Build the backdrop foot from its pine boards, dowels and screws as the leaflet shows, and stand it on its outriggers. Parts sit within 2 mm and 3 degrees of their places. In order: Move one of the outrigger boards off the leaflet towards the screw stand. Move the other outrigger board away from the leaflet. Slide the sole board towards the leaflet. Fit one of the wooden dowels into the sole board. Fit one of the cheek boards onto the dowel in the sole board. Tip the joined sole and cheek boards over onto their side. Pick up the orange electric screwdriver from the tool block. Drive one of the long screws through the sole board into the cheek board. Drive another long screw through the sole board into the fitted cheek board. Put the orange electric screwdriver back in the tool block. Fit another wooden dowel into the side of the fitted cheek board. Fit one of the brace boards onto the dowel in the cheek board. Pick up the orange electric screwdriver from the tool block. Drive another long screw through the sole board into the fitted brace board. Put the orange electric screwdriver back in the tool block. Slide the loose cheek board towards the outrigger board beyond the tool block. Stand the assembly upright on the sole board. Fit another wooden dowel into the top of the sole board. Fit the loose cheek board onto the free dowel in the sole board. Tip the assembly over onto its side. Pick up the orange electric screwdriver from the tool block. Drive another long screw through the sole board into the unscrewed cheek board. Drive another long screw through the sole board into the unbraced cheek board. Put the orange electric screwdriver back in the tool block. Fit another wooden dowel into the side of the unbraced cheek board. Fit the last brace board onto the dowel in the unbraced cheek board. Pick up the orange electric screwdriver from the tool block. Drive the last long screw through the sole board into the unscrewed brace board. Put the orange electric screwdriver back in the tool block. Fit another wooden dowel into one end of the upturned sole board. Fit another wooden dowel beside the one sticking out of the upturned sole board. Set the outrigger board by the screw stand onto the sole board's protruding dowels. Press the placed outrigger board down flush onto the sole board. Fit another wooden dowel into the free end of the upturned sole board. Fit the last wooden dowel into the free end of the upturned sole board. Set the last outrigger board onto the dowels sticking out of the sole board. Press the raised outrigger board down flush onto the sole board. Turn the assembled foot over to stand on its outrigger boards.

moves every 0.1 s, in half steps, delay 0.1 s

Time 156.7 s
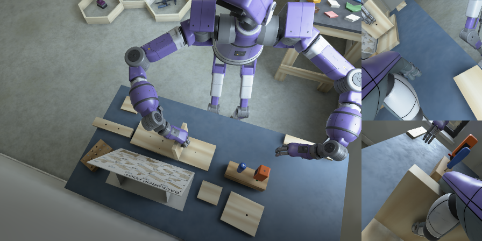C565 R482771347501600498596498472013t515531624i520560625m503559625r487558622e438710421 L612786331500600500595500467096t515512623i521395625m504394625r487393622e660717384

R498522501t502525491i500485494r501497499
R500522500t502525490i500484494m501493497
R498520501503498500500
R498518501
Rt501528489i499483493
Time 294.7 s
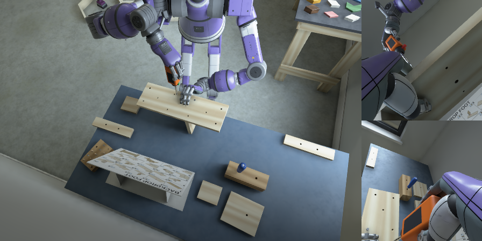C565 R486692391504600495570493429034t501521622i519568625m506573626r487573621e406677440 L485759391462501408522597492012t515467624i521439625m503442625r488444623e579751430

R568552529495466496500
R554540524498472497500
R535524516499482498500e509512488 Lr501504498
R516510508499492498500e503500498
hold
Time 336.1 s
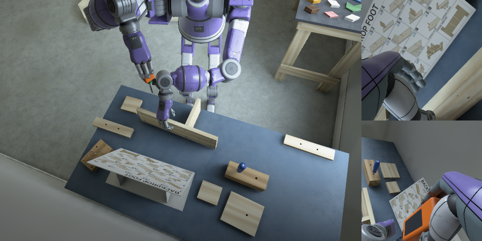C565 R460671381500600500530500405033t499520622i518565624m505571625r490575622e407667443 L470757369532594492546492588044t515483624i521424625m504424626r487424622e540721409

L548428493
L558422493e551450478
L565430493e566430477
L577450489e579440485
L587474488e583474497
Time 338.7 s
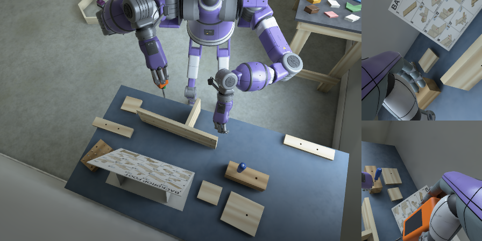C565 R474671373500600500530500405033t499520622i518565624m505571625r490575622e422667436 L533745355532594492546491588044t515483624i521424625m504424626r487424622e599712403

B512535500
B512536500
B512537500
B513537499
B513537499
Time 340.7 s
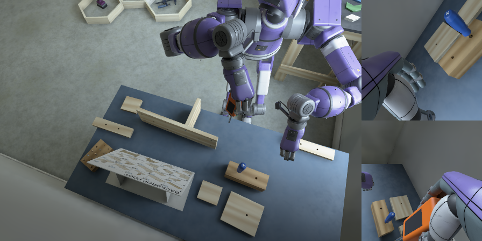C565 R537671343500600500530500404033t499520622i518565624m505571625r490575622e485667406 L595745324532594492546492588044t515483624i521424625m504424626r487424622e662712371

hold
hold
hold
hold
hold
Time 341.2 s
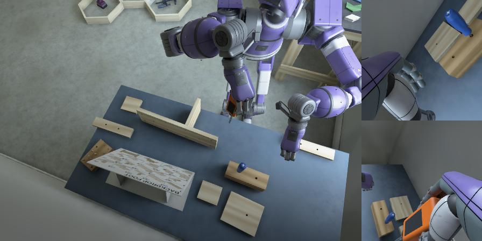C565 R537671343500600500530500404033t499520622i518565624m505571625r490575622e485667406 L595745324532594492546492588044t515483624i521424625m504424626r487424622e661712371

hold
hold
L516496498
L535490496
L561482493
L584474491
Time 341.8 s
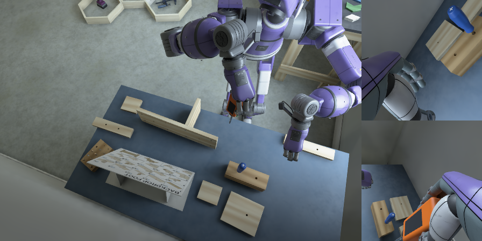C565 R537671342500600500530500405033t499520622i518565624m505571625r490575622e485667406 L600743323532594492546492588044t515483624i521424625m504424626r487424622e667711374

L594470488
L599470487
L598470489e563476542
L598470489e560474545
L594472488
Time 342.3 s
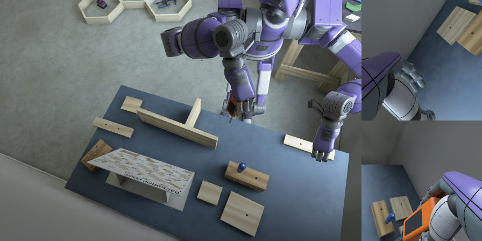C565 R537671342500600500530500405033t499520622i518565624m505571625r490575622e485667406 L623736320532594492546492588044t515483624i521424625m504424626r487424622e682707382

L590474488
L567480491
L544486494
L520494497
hold
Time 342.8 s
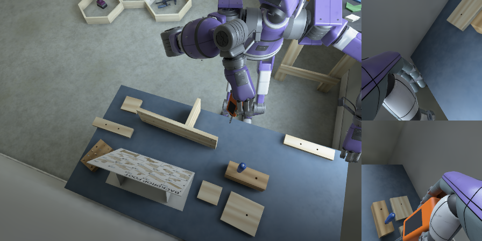C565 R537671342500600500530500404033t499520622i518565624m505571625r490575622e485667406 L644730317532594492546492588044t515483624i521424625m504424626r487424622e692703392

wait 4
L498500501
hold
hold
hold
R507508509500506500500
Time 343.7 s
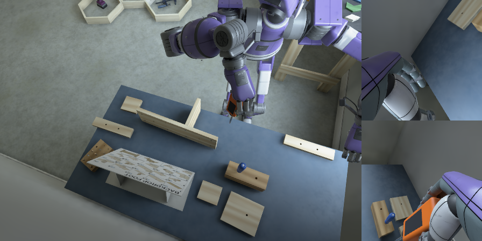C565 R537671342500600500530500405033t499520622i518565624m505571625r490575622e485667406 L644730317532594492546492588044t515483624i521424625m504424626r487424622e692703391

R517520522500514500500
R528536536500524500500
R540550548499532498500
R544560547499538498500
R545564531499540498500
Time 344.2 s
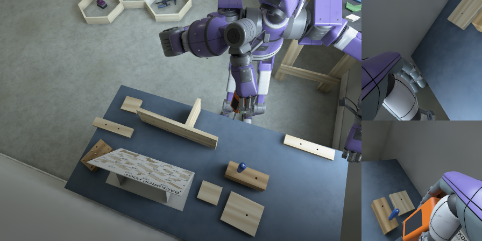C565 R543679350501600499513499401033t499520622i518565624m505571625r490575622e483669407 L644730317532594492546492588044t515483624i521424625m504424626r487424622e692703391

R544566501499538498500
R543570474500538500500e541504458
R544574456500538500500e552504452
R541572448499536498500
R539572447499536498500
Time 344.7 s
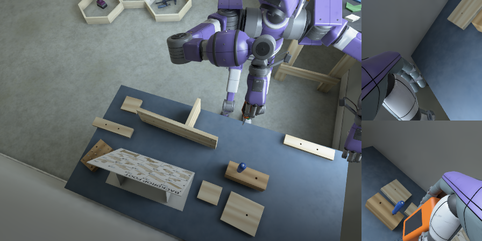C565 R556701346501600498473498404033t499519622i518565624m505571625r490575622e494671395 L644730317532594492546491588044t515483624i521424625m504424626r487424622e692704391

R538570445497534500500
R535566437497532500500
R529558429499528498500
R521546420499524498500e562518469
R515540412497522500500
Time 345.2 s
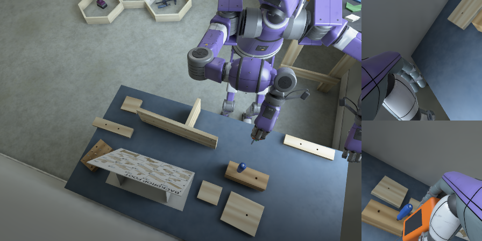C565 R565719329501600497446498416033t499519622i518565624m505571625r490574622e512678384 L644730317532594492546492588044t515483624i521424625m504424626r487424622e692704391

R511536410498522501500
R511536410500520500500
R511536416497518500500
R509538427497516500500
R505540451497510500500
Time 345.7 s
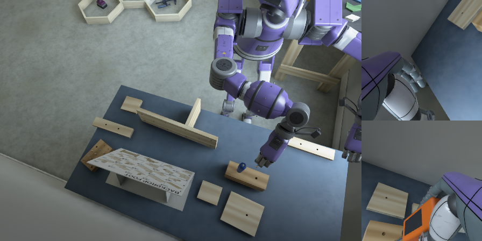C565 R568729308500600496432497427034t499519622i518565624m505571625r490574622e528684379 L644730317532594492546491588044t515483624i521424625m504424626r487424622e692703391

R502538476497504500500
R499530488
R498520497500502500500
R500508500
hold
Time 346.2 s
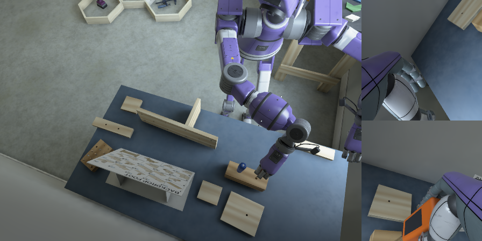C565 R569739300500600495428497431034t499519622i518565624m505571625r490574622e537691377 L644730317532594492546492588044t515483624i521424625m504424626r487424622e692703391

hold
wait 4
R498496501
hold
R500498500
hold
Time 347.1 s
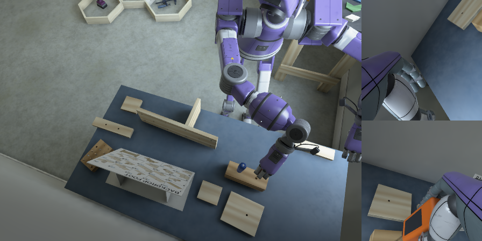C565 R569739300500600495428497431034t499519622i518565624m505571625r490574622e537691377 L644730317532594492546492588044t515483624i521424625m504424626r487424622e692704391

hold
R500500500500498500500
R501502502502496499500e494492502
R501508502502494499500
R501510502500494500500
R501514502
R500516500
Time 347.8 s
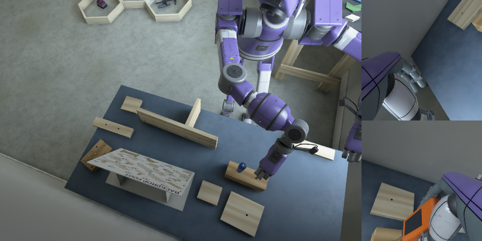C565 R569741300501600496431497428034t499519622i518565624m505571625r490574622e535691377 L644730317532594492546492588044t515483624i521424625m504424626r487424622e692704391

R500514500
R501506502
R501500502
hold
hold
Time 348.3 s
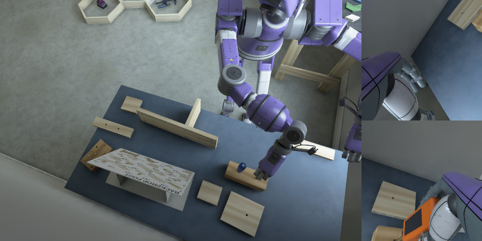C565 R569744300501600495431497428034t499519622i518565624m505571625r490574622e535693377 L644730317532594492546492588044t515483624i521424625m504424626r487424622e692704391

R500504500
R500512500
R500522500
R498530501
R498536501
R500536500
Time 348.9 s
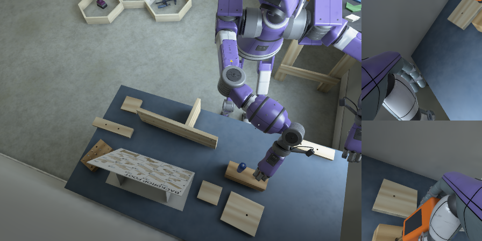C565 R569749300501600495431497428034t499519622i518565624m505571625r490574622e535695377 L644730317532594492546492588044t515483624i521424625m504424626r487424622e692704391

R501530502
R500522500
R500514500
R500508500
hold
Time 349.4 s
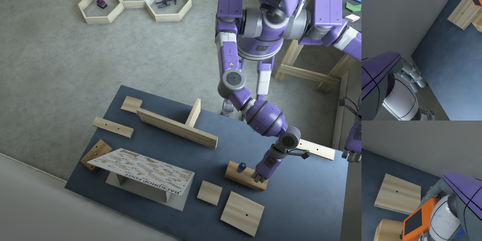C565 R569757300501600495431497428034t499519622i518565624m505571625r490574622e536700377 L644730317532594492546492588044t515483624i521424625m504424626r487424622e692703391

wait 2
R501500502t510530493i500485495m500490497r501497499
Rt500499500i500499500m500499500r500499500
Ri500501500m500501500r500501500
Rt500499500i500501500m500502500r500502500
Rt501499500i500502500m500502500r500503500
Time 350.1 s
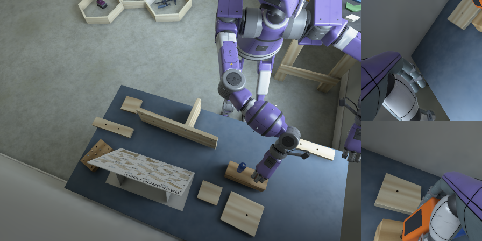C565 R569757300501600495431497428038t499517622i519567624m505572625r490575622e536700377 L644730317532594492546492588044t515483624i521424625m504424626r487424622e692703391

Rt501498500i499502500m500502500r500503500
Rt506493501i500510501m500508500r500509500
Rt510491501i501518500m499513499r499513500
R498500501499500498500t511489501i502522500m499516499r499516500
Rt509492501i502513500m499510500r499510499
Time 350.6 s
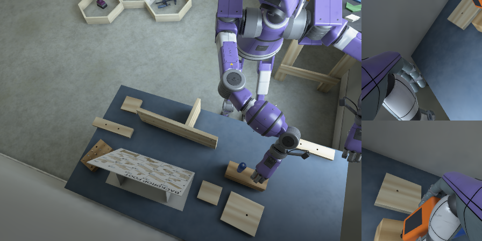C565 R569757301501600495431497428059t507509623i519582625m505584625r489588622e536700377 L644730318532594492546492588044t515483624i521424625m504424626r487424622e692704391

R499500498t506496501i501503500m499504500r499503499
Ri501498500m500499500r499498500
Rm500498500r499496500
Rt501501500r500496500
hold
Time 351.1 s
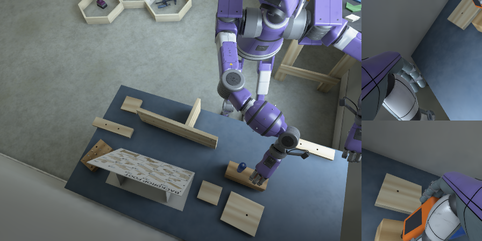C565 R569757300501600495431497428071t514503624i521589625m504590625r488592622e535700377 L644730318532594492546492588044t515483624i521424625m504424626r487424622e692704391

Rr500499500
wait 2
R500492500
R498478501
R498460501
R500440503e494462499
